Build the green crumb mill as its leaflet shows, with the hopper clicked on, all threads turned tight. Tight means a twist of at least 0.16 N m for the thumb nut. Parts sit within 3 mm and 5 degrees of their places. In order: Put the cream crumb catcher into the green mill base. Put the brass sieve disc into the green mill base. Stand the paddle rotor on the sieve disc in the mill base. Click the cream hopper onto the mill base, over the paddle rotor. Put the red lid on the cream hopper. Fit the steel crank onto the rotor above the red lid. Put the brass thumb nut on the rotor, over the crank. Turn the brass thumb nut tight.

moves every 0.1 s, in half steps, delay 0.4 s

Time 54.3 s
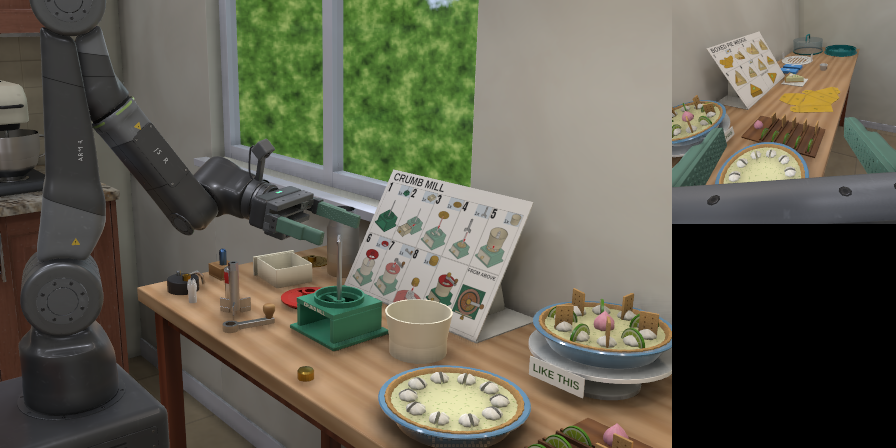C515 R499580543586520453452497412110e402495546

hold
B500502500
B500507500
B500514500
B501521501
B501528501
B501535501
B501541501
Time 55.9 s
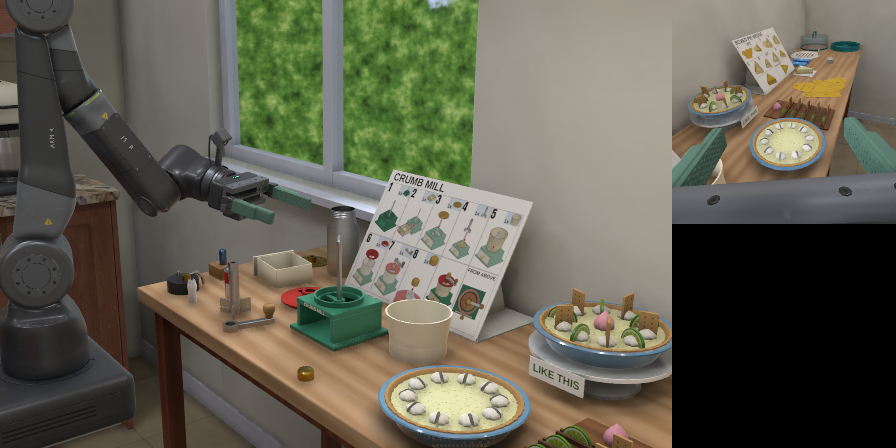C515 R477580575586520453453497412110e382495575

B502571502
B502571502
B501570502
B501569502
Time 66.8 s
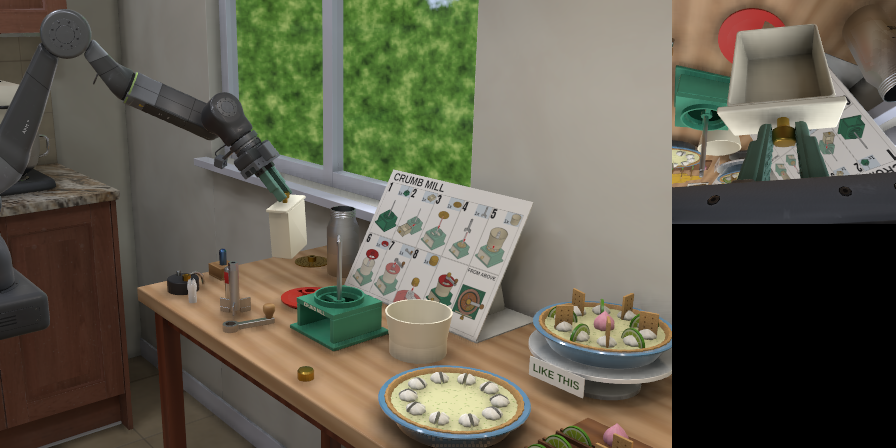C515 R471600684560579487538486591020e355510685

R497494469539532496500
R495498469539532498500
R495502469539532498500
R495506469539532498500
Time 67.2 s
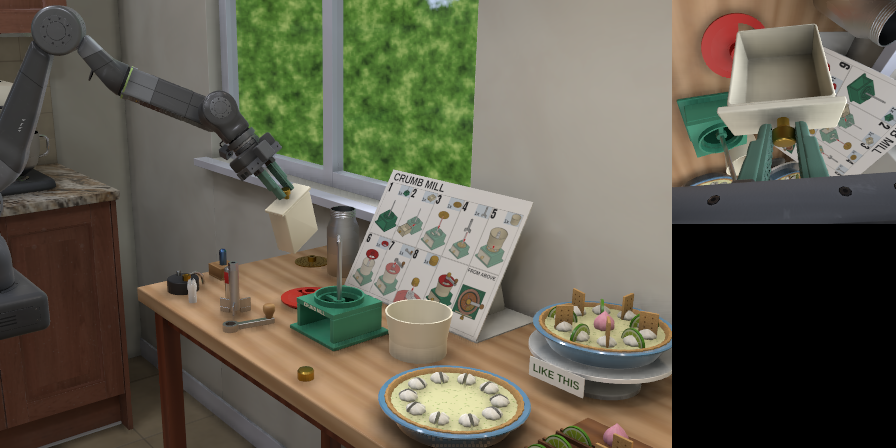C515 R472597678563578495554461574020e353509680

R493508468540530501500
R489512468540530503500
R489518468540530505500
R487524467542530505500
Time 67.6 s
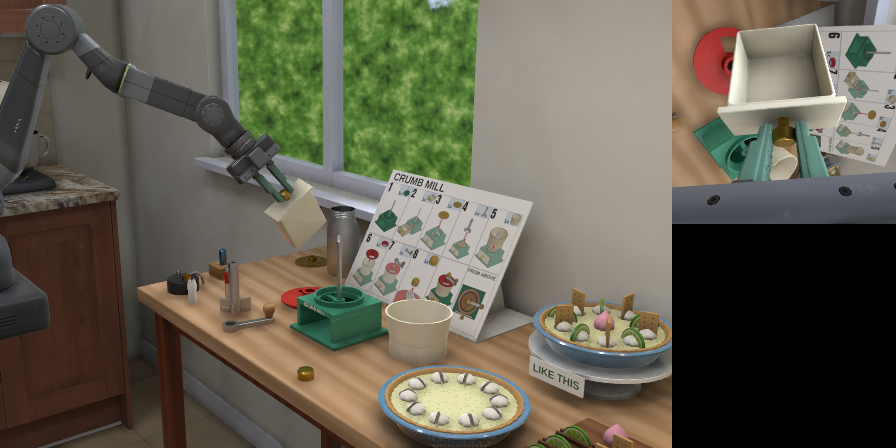C515 R472597670565576504569439539020e352508676

R487528467541528507500
R485532467541528507500
R483534467541528507500
R483536467541528509500
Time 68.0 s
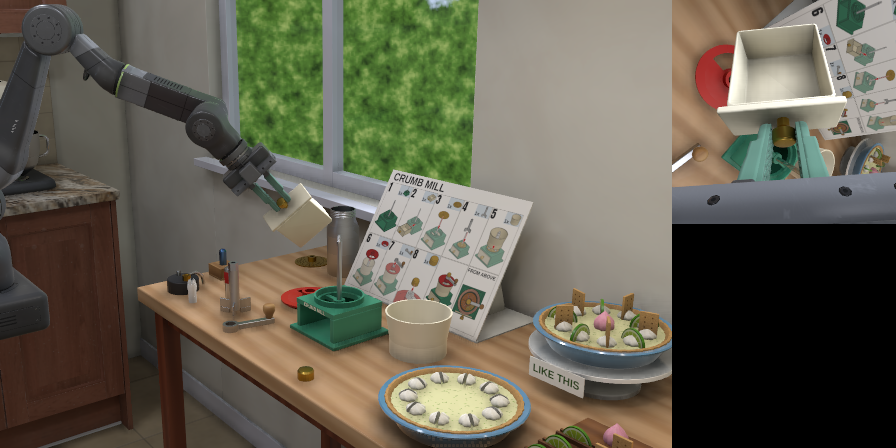C515 R470600663565575512575434501020e353508671

R486536465543528509500
R486534465543526509500
R486532465541526507500
R485534467541528509500
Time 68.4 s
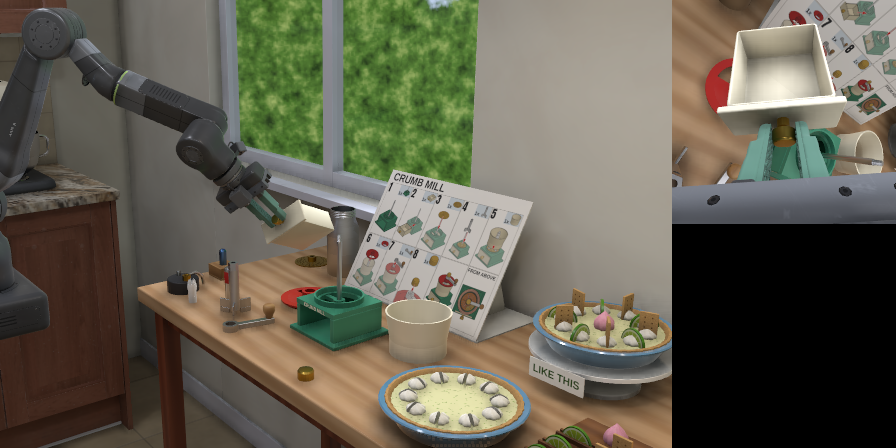C515 R468608656565573521575444465020e356510665

R485534467541528509500
R485532467539526507500
R487528469537524506500
R490522476528518505500
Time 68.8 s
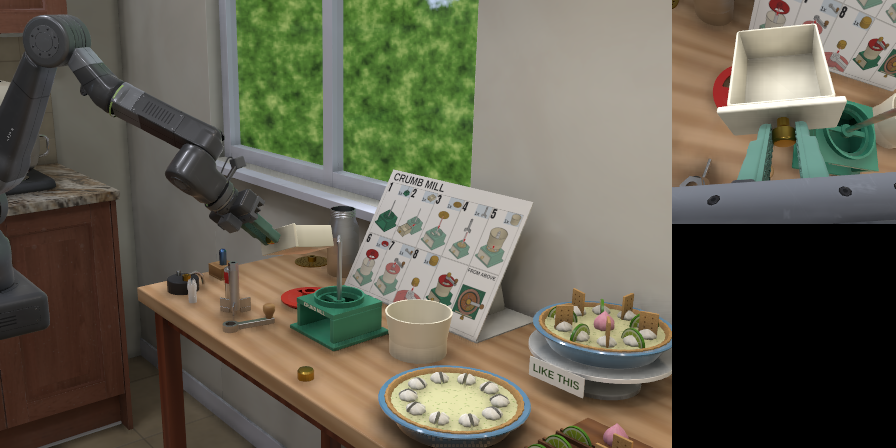C515 R465616648566568531567465434020e360514656

R492512485518512503500
R495504495
hold
hold
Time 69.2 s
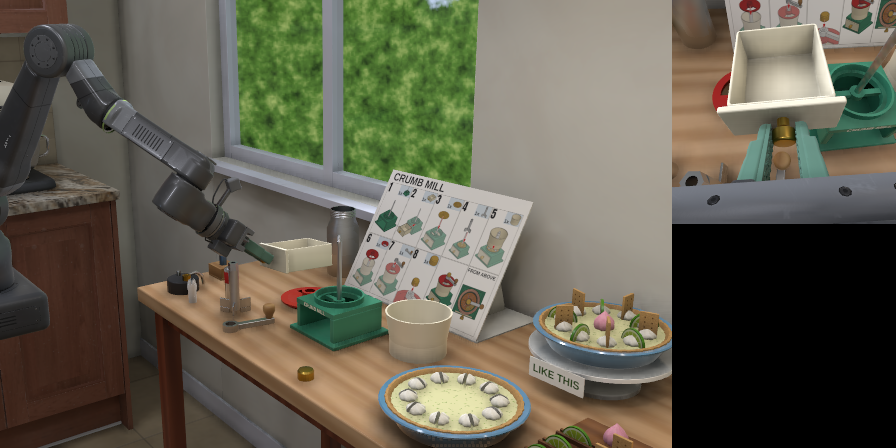C515 R462623641569562537552492415020e363518647

hold
hold
R498498502
R497498504
hold
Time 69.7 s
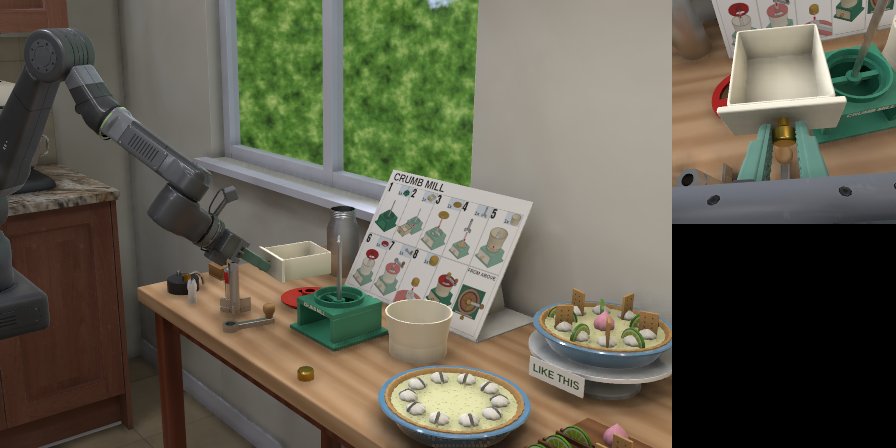C515 R462625638570560538548500412020e364520645

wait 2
R495498491
R489498480
R482500464
R476502449
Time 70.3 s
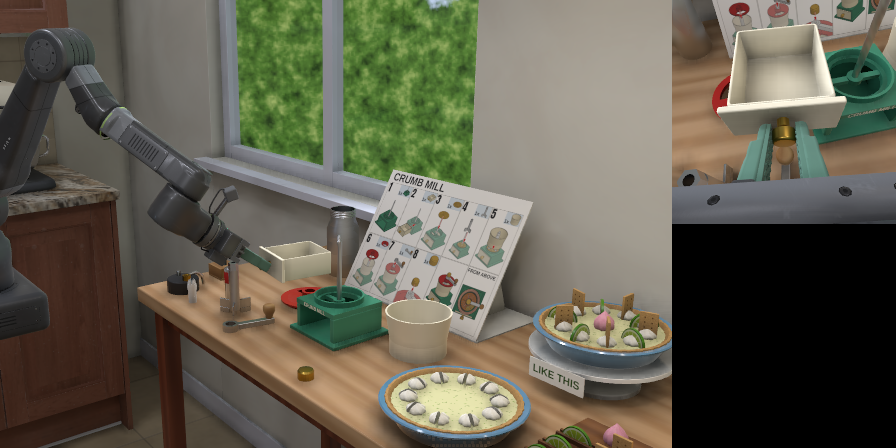C515 R462625639570560538548500412020e364519645

R467504430
R462508415
R464516411
R470524414
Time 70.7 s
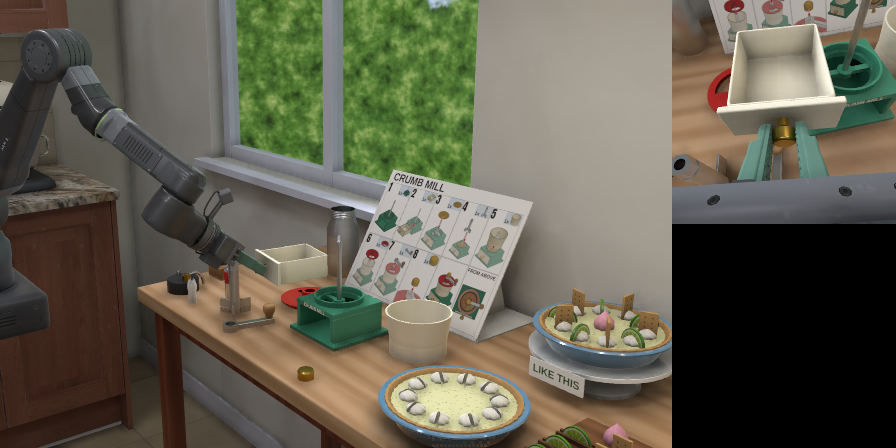C515 R459626633570560538548500412020e363520643

R483540420
R493556430500502500500
R503558444
R507550459
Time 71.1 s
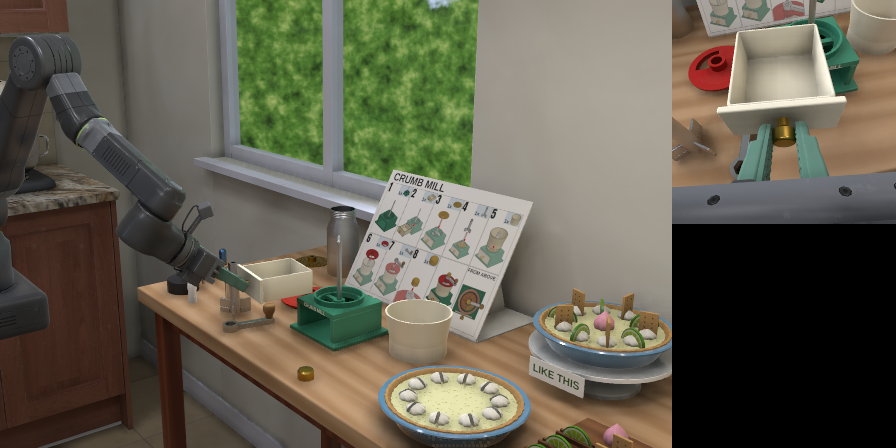C515 R452629614570560538548500412020e361522633

R511542482
R516534499
R520522512
R521512518
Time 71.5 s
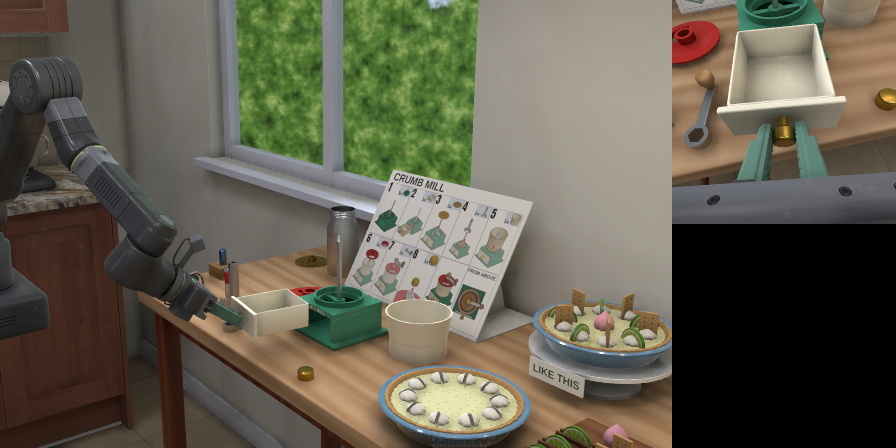C515 R451640600570560538548500412020e365532621

R517506517
R514500514
R512496512500496500500
R511498510500492500500
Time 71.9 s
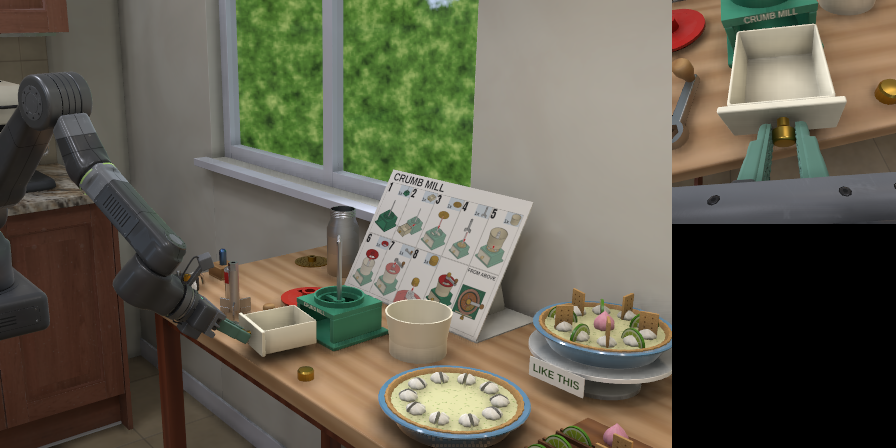C515 R455647599570560538547500412020e369538618

R513498508500492498500
R515498507500492498500
R509498506
hold
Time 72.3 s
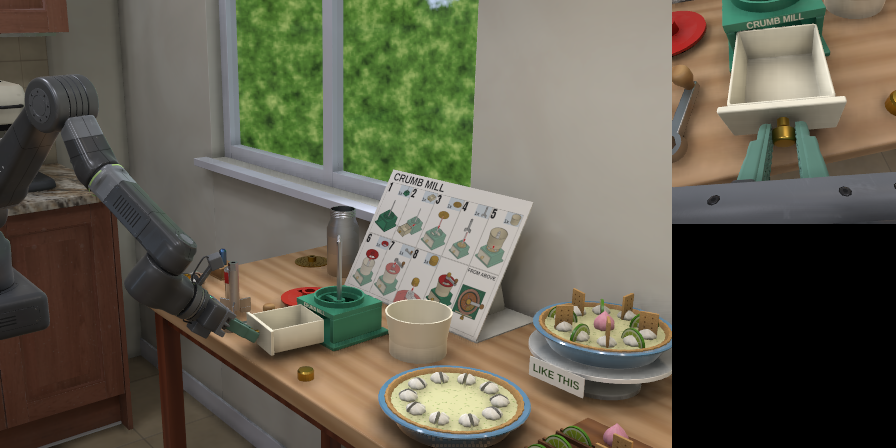C515 R459648602569561539549500413020e372540620

hold
hold
R509498506500494500500
R519498509500492500500
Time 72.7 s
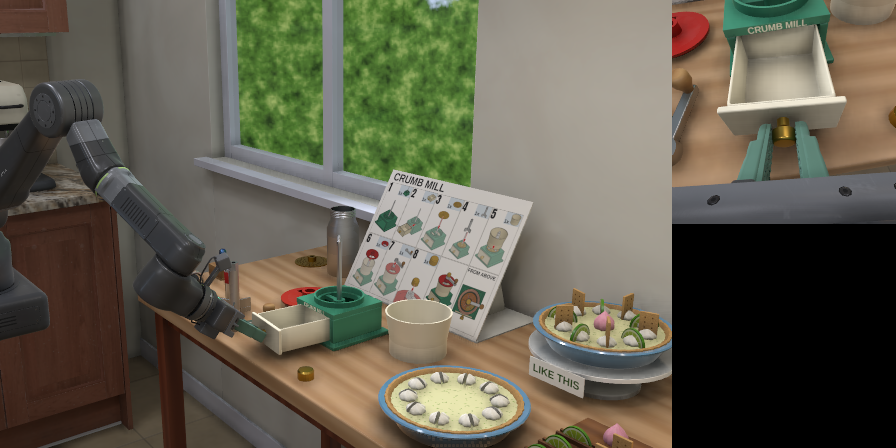C515 R461648603568560542552500415020e373542620

R530500513500490500500
R537500518500490498500
R544500526502492498500
R549498533500494500500
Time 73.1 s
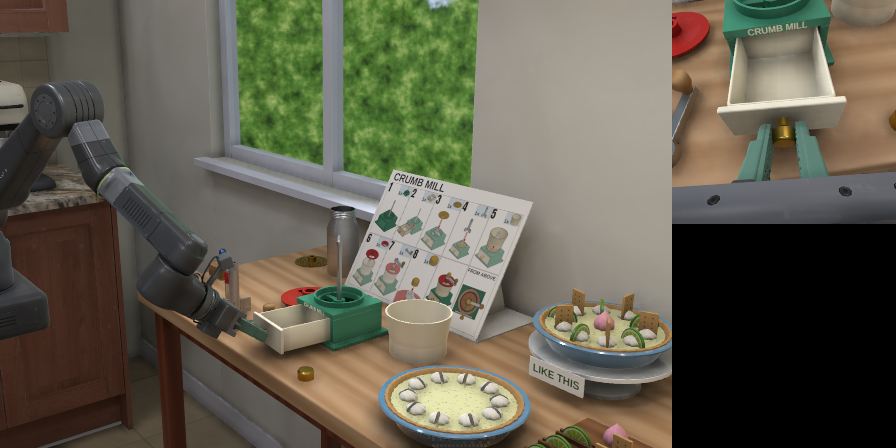C515 R462648603568560542553500415020e374542620

R549498536
R547496536500500498500
R536498528
R525498520
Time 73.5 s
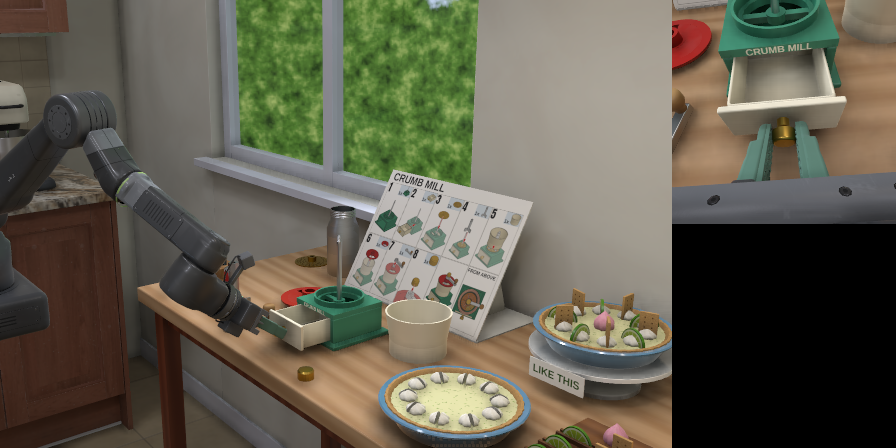C515 R472648608564560547559500419020e379547622

R514498512
R509498510
hold
hold
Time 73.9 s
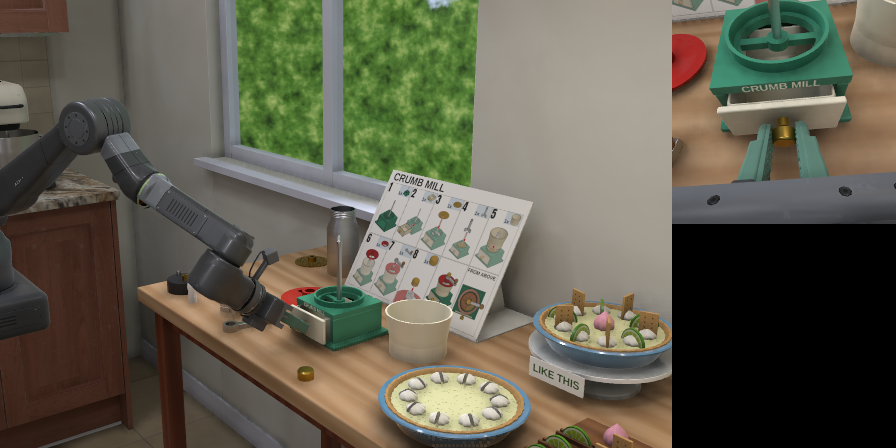C515 R482649615564560548560500420020e384551626

R498498502500500500523
hold
hold
hold
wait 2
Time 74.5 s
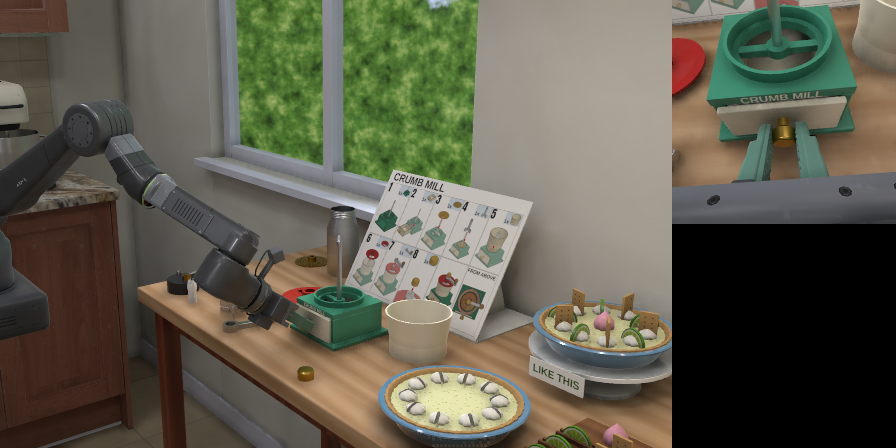C515 R483649616564560548560500420020e385552628

R498496500
R493492495
R484484489
R470472485
R464462486
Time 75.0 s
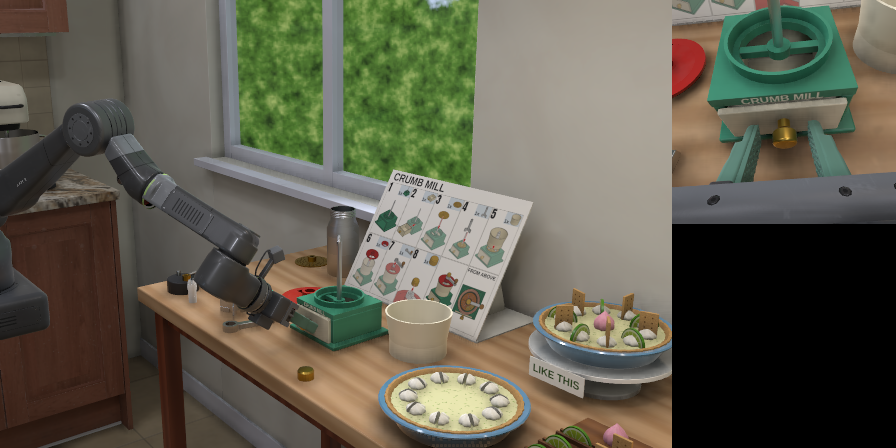C515 R483649616564560548560500420043e385552628

R471462505500498500500
R483466528500496500500
R494470558500494500500
R500470583500492500500
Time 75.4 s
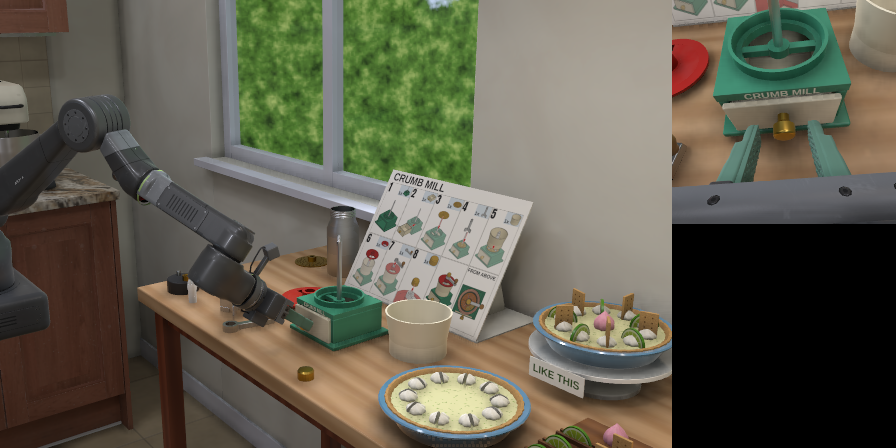C515 R480645614564560548560500420043e383549627

R506466600500492498500
R507466607502492498500
R507468607502492500500
R505468606500490500500
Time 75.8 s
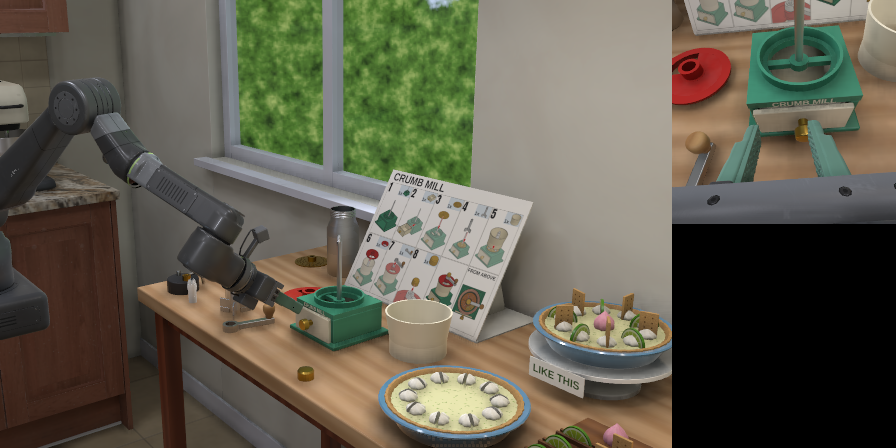C515 R476638620563560549562500421043e379541630

R504472608500490498500
R502478610502490498500
R502484612502490498500
R502488612502492498500
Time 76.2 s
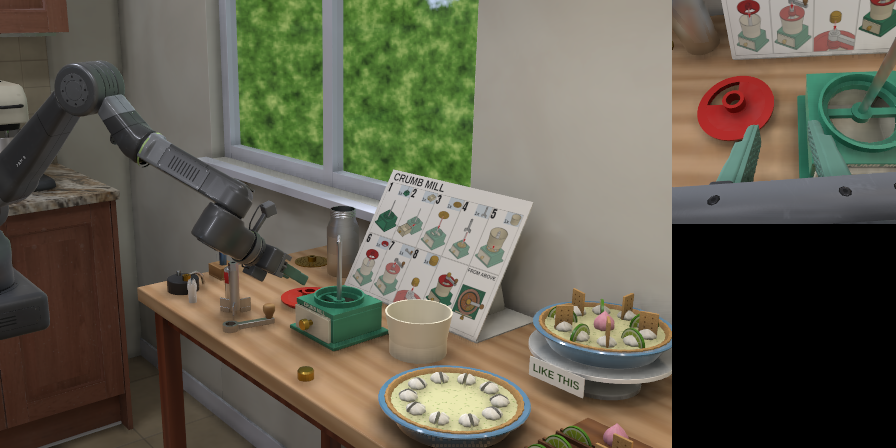C515 R478632639561559553566500425043e379534642

R498496611502492500500
R498502611500490500500
R498508611500490498500
R496514609500492498503
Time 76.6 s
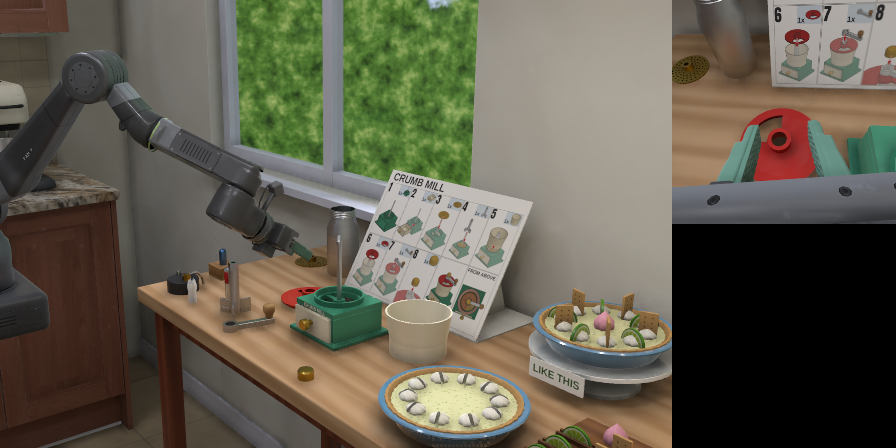C515 R480627667557558558572500430043e378530654

R494520609502492498500
R492522608502490498505
R494524607500490498500
R494522607500492498500
